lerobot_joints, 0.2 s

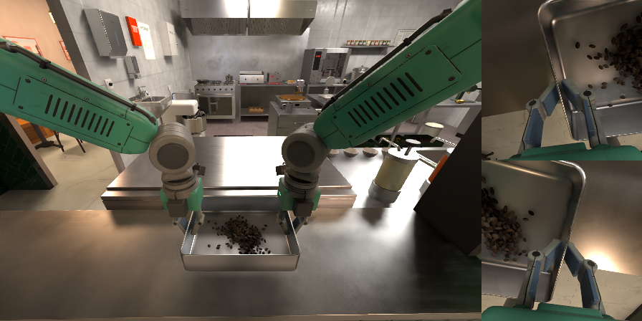R joints 144 5 33 115 -35 -41 53, 420 -117 1082, 0 1 -100, 0 -100 -1, 4. L joints 133 18 48 115 -58 -54 72, 419 120 1083, 0 0 -100, 0 -100 0, 4. Torso joints 409. Base. Head 0 30. Camera 137 1 1437, 86 0 -51, 0 -100 0
{"right_j1.pos": 143.7, "right_j2.pos": 4.6, "right_j3.pos": 33.0, "right_j4.pos": 114.8, "right_j5.pos": -34.9, "right_j6.pos": -40.7, "right_j7.pos": 53.2, "right_grip.pos": 3, "left_j1.pos": 132.7, "left_j2.pos": 17.9, "left_j3.pos": 48.0, "left_j4.pos": 115.4, "left_j5.pos": -58.2, "left_j6.pos": -54.4, "left_j7.pos": 71.6, "left_grip.pos": 3, "t1.pos": 408.7, "forward.pos": 0.0, "left.pos": 0.0, "turn_left.pos": 0.0, "pan.pos": 0.0, "tilt.pos": 30.1}

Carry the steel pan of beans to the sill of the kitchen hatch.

{"right_j1.pos": 144.3, "right_j2.pos": 4.6, "right_j3.pos": 33.0, "right_j4.pos": 115.4, "right_j5.pos": -35.2, "right_j6.pos": -40.0, "right_j7.pos": 53.3, "right_grip.pos": 0, "left_j1.pos": 132.7, "left_j2.pos": 17.9, "left_j3.pos": 48.1, "left_j4.pos": 115.4, "left_j5.pos": -58.0, "left_j6.pos": -54.3, "left_j7.pos": 71.6, "left_grip.pos": 0, "t1.pos": 408.7, "forward.pos": 18.7, "left.pos": 0.2, "turn_left.pos": 0.0, "pan.pos": 0.0, "tilt.pos": 30.1}
